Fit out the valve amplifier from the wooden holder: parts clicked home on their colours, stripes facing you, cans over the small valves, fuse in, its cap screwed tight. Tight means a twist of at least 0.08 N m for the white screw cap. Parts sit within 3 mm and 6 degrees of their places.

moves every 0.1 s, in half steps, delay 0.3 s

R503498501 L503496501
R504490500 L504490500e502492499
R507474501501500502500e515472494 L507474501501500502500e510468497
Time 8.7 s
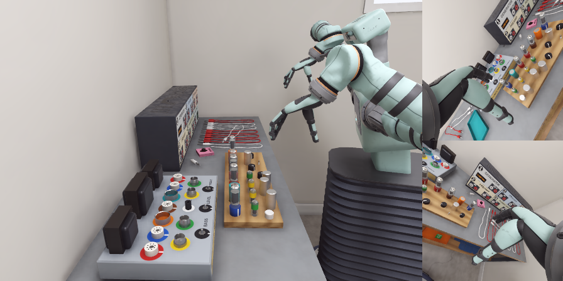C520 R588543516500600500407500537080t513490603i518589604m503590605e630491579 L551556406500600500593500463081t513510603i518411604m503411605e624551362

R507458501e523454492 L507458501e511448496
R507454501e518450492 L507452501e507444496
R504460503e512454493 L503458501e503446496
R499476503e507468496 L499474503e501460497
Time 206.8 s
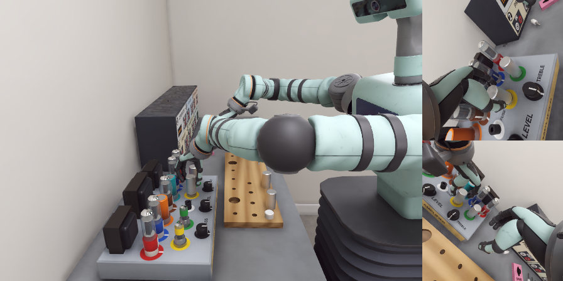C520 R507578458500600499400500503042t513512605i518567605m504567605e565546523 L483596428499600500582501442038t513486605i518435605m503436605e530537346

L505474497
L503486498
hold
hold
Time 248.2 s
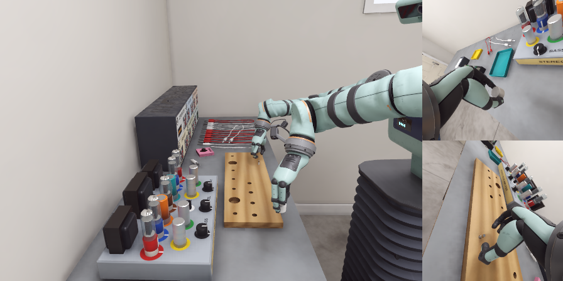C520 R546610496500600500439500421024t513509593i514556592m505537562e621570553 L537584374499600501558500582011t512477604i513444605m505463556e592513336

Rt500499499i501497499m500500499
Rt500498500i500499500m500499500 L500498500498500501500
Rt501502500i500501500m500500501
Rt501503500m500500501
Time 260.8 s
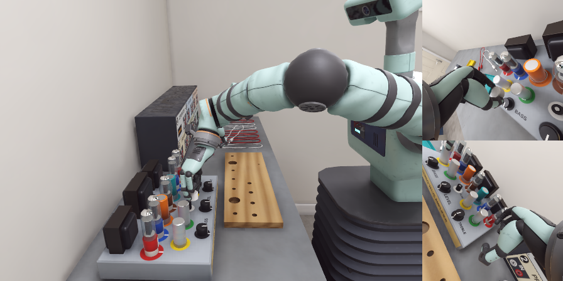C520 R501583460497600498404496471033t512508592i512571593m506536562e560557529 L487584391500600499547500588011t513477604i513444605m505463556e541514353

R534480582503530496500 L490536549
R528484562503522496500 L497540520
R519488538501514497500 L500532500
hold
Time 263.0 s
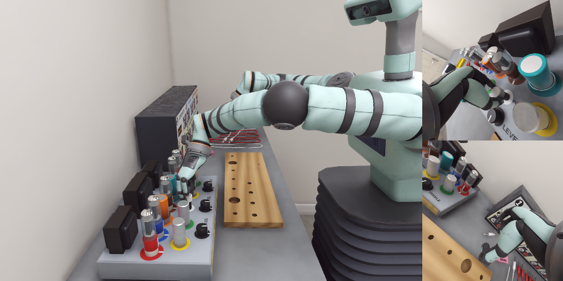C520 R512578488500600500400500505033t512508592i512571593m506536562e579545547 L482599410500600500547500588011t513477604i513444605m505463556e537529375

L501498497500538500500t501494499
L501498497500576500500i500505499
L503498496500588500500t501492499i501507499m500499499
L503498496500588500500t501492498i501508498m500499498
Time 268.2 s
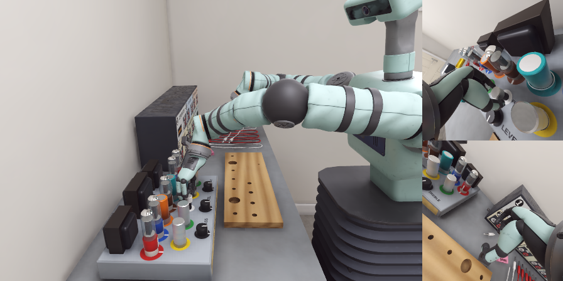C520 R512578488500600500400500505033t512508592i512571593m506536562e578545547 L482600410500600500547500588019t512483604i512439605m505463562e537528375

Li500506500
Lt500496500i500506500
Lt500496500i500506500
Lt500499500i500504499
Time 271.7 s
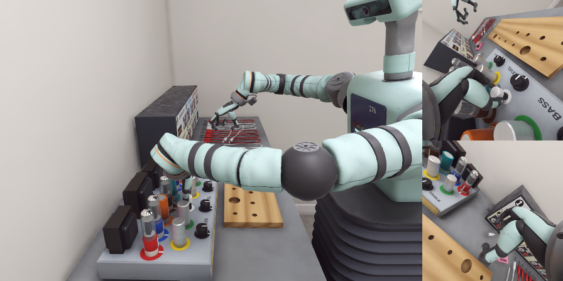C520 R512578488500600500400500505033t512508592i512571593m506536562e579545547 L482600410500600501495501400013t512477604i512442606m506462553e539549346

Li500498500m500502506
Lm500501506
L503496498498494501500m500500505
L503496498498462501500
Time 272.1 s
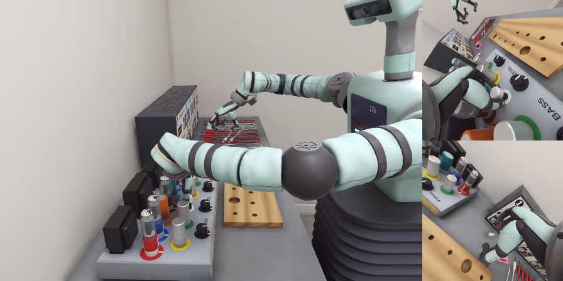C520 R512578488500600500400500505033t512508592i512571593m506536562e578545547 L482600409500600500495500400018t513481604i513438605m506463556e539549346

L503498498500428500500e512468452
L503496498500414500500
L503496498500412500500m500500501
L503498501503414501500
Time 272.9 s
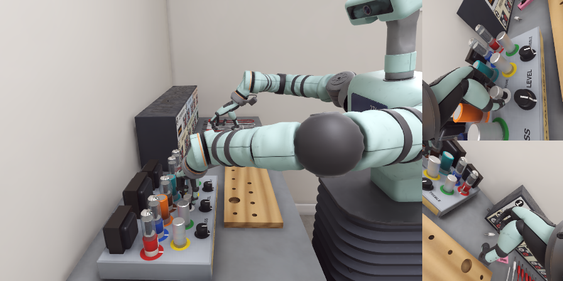C520 R512578488500600500400500505033t512508592i512571593m506536562e579545547 L482600409500600499573499432019t512482604i513438606m506464562e541534337

L500496500501410502500
L502496499498410501500
L502496499498410501500e489490584
L502496499500410500500
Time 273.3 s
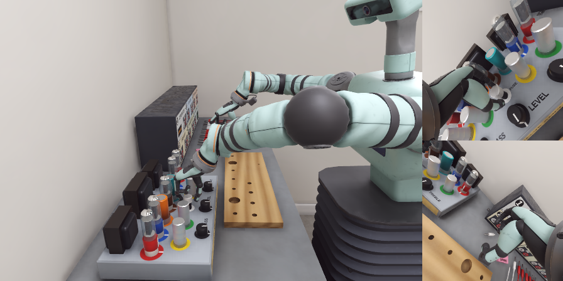C520 R512578488500600500400500505033t512508592i512571593m506536562e578545547 L482600409501600500600499492019t512482604i513438606m506464562e539527345

L502496499499412498500
L504496500499412498500
L504496500499416498500
L504498500500448500500
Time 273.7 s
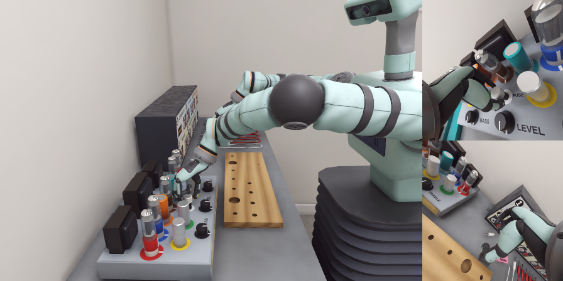C520 R512578488500600500400500505033t512508592i512571593m506536562e578545547 L482600409500600501582500557019t512482604i513438606m506464562e537524362

L504498500
L503496498500498500500
Lt500498501i499504500
Lt500496501i499506500
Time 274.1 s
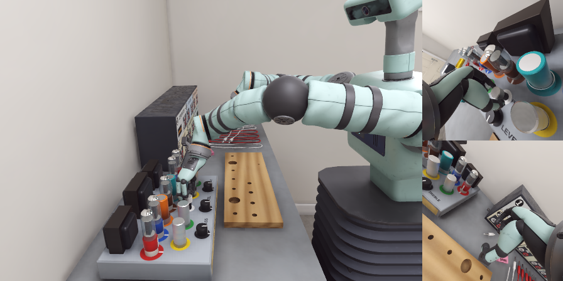C520 R512578488500600500400500505033t512508592i512571593m505536562e578545547 L482600410500600501547500588019t512482604i513438606m506464562e538526377

Lt500496500i500506499
Lt500494500i500507500
Lt500494500i500502500
Lt500499499
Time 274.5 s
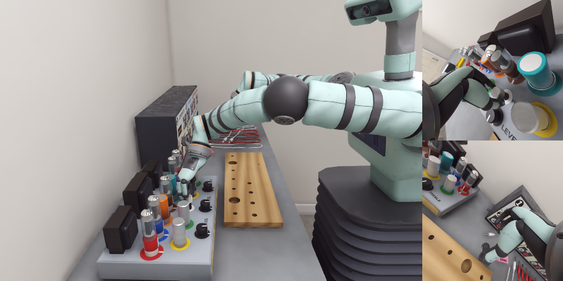C520 R512578488500600500400500505033t512508592i512571593m506536562e578545547 L482600410500600500547500588014t513480605i512442606m506464562e538526377

Lt501495498i501506498m500500499
Lt501492498i502511497m500500497
L503498498500506500500t501489497i502512496
L502498499500538500500m500500497
L501496497500570500500t501489497i502512497m500500497
L503496496500584500500e498490426
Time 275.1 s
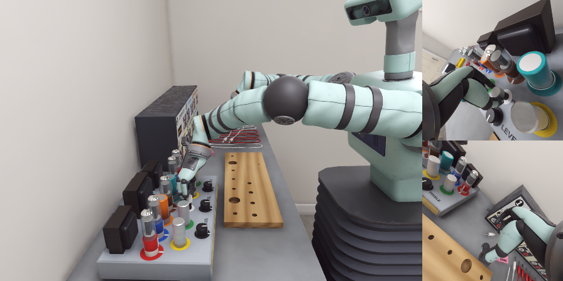C520 R512578488500600500400500505033t512508592i512571593m506536562e578545547 L482600410500600500547500588011t512477604i512445605m506463561e538526377

L502496499500588500500m500500497
L502496499502588499500
L502496499502586499500
L503496498500588500500m500500498e510516428
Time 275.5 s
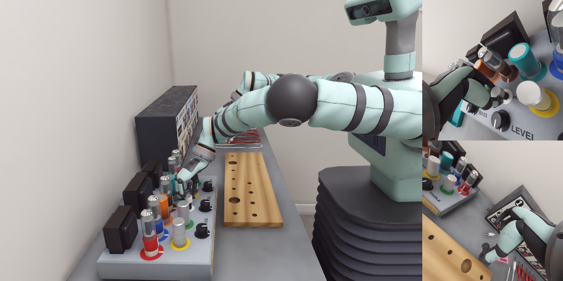C520 R512578488500600500400500505033t512508592i512571593m506536562e578545547 L482600409500600499581500559010t512476604i513445605m506463558e537524365

L504496500500588500500
L504496500502588499500
L504498500502588499500t502491498m500499498
L504498500502588499500
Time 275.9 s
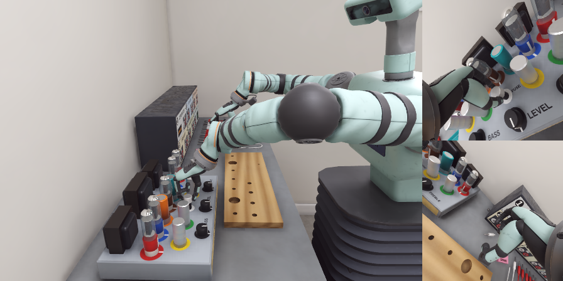C520 R512578488500600500400500505033t512508592i512571593m506536562e579545547 L482600409500600499600499496010t512476604i513445606m506463555e539526348

L504496500500588500500
L504496500500586500500
L504498500501588497500
L506498499501590497500
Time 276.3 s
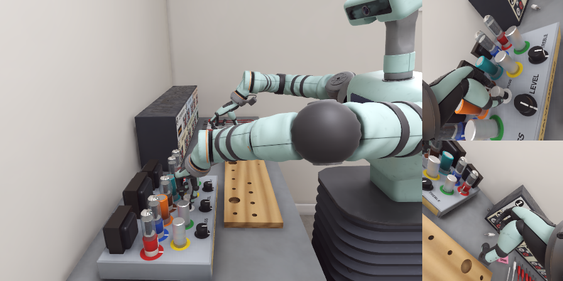C520 R512578488500600500400500505033t512508592i512571593m506536562e579545547 L482600409500600499575499434010t512475604i512444606m506463553e541531338

L507496501502584499500
L509496500502552499500
hold
hold
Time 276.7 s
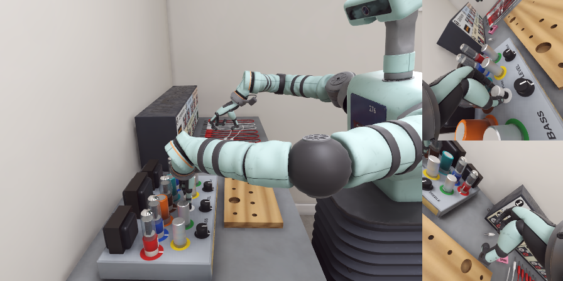C520 R512578488500600500400500505033t512508592i512571593m506536562e579545547 L481600409499600499518499402010t513475604i512444606m506462553e540545341

hold
Lt501496499i501507498
Lt501500500i500501500
Lt500501500i500499500
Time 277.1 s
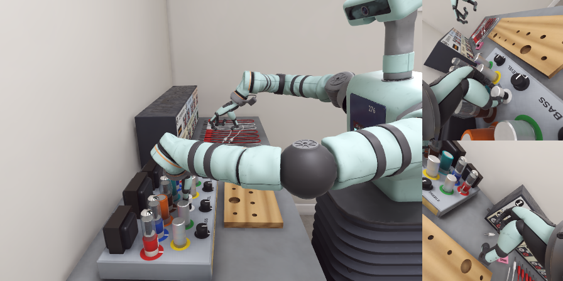C520 R511578488500600500400500505033t512508592i512571593m506536562e579544547 L481600410499600500495500400010t512476604i512444606m506462553e539548346

Lt501502500i500499500
Lt501502500i501499500
Lt501503500i501498500
Lt500504500i500496499m500501504
L502498499i500497499m500500505
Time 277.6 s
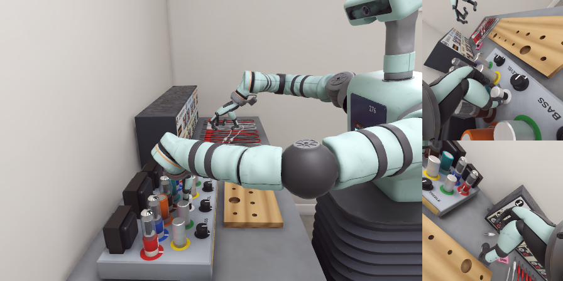C520 R512578488500600500400500505033t512508592i512571593m506536562e579544547 L482600409499600500495500400013t512477604i512441606m506462553e539548346

Li500499499m500500505
Lm499500505
L503498498500480500500t501501500i500501500m499500504
L502498499500444500500m500501504e508476461
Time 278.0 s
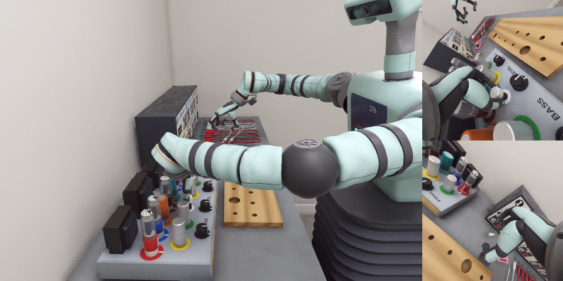C520 R512578488500600500400500505033t512508592i512571593m506536562e579545547 L482600409500600500495500400018t512481604i513438605m506463556e539548346

L501496497500420500500m500500502
L503494498500414500500
L504494500501412502500
L504496500501412502500
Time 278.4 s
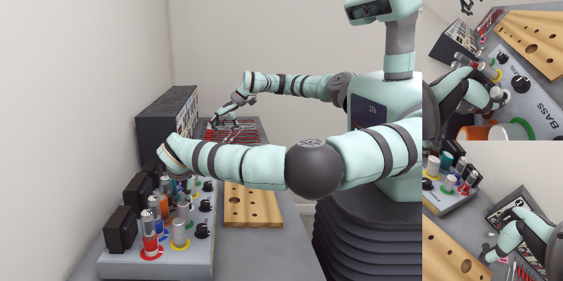C520 R512578488500600500400500505033t512508592i512571593m506536562e579545547 L482600409500600499508499400019t512482604i513438605m505463560e540545342

L503496501502412499500
L501496502502412499500e491460546
L500496500501412502500
L502496499499410503500
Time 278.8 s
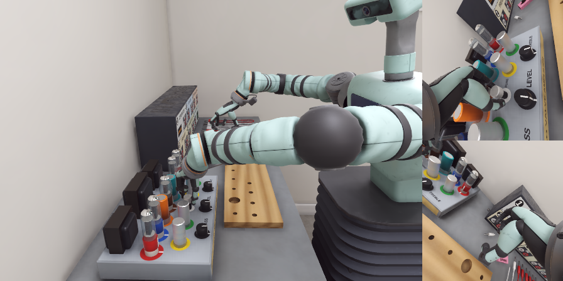C520 R512578488500600500400500505033t512508592i512571593m506536562e578545547 L482600409500600499573499432019t513482604i513439605m505463562e541530339

L502496499498410501500
L500496500500410500500e489488584
L500496500500410500500
L502496499497410499500
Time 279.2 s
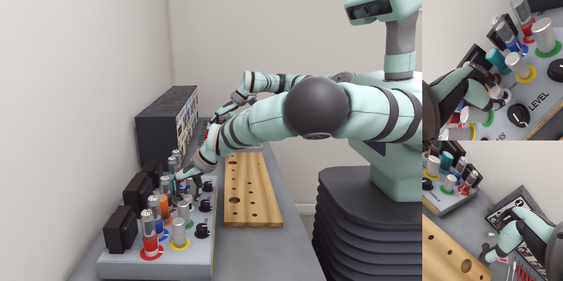C520 R512578488500600500400500505033t512508592i512571593m506536562e578545547 L482600409500600500600500492019t513482604i513439605m505463562e539523349

L504496500497412499500
L504498500500412500500
L504496500500432500500
L505496502499468498500
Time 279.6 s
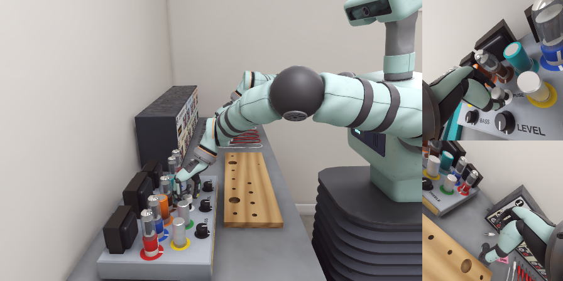C520 R512578488500600500400500505033t512508592i512571593m506536562e578545547 L482600409500600500582500557019t513482604i513439605m505463562e538521366

hold
hold
L503498496500500500500t500495500i500504500
L502498499
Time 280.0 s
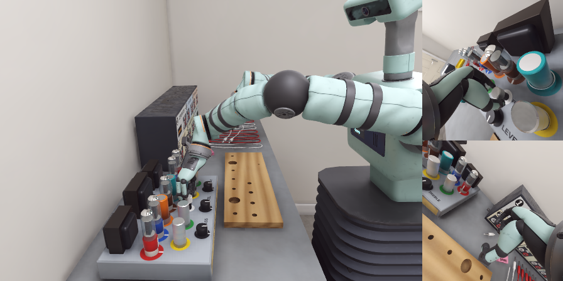C520 R512578488500600500400500505033t512508592i512571593m506536562e578545547 L482600410500600500547500588019t513482604i513439605m505463562e538524379

Li500504500
Lt500496500i500504500
Lt500496500i500504500
L503496496t500501500i500501500
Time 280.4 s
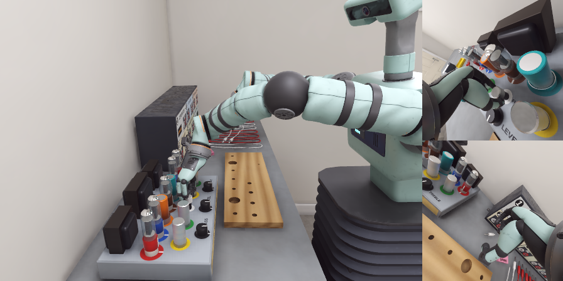C520 R512578488500600500400500505033t512508592i512571593m506536562e578545547 L482600410501600500547500588014t513479604i513441605m505463562e538524379

Lt500492498i501508498
Lt501483494i502517494m500500497
Lt502476491i503522491
Li504521492
L503496496501512502500i504522492m500500497
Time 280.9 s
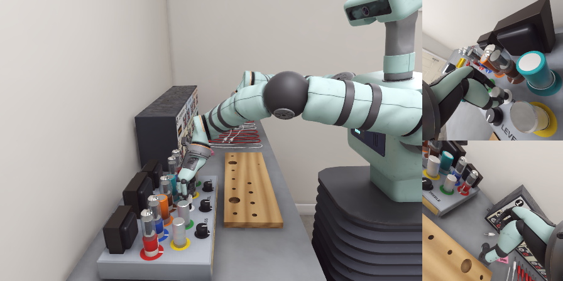C520 R512578488500600500400500505033t512508592i512571593m506536562e578545547 L482600410501600500547500588010t513477604i513445605m505463562e538524379

L503496496501536502500
L501496497500552500500t503477491m500500497
L501496497500556500500
L503496498502544499500m500500498
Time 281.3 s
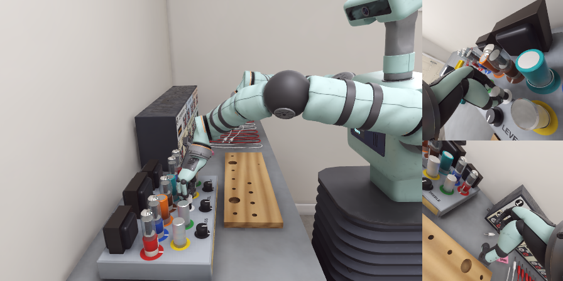C520 R512578488500600500400500505033t512508592i512571593m506536562e578545547 L482600410500600500553500585009t512475604i514446605m505463558e538524378

L503496498502520499500
Lm500500498
L502496499500500500500
hold
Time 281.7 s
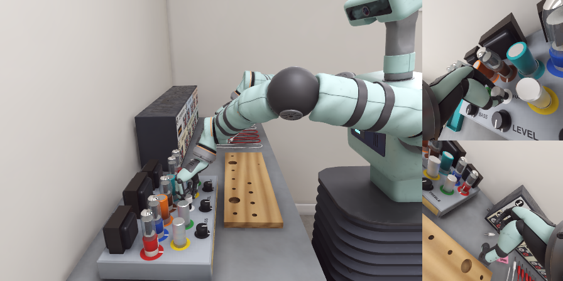C520 R512578488500600500400500505033t512508592i512571593m506536562e578545547 L482600409500600500579500561008t513475604i513446605m505463555e538521368

L502496499500510500500m500499499
L502496499500530500500
L503496498500542500500
L503496498502544499500
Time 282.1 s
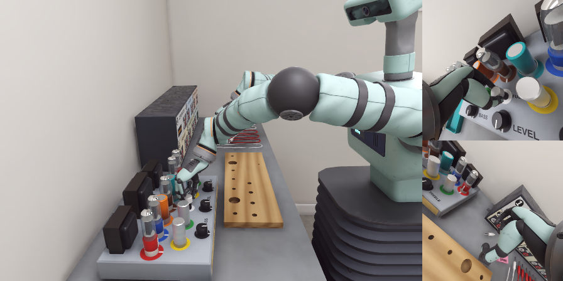C520 R512578488500600500400500505033t512508592i512571593m506536562e578545547 L482600410500600500580500560008t513475604i513446605m505463554e538521368

L502494499502534499500
L502494499500516500500
hold
hold
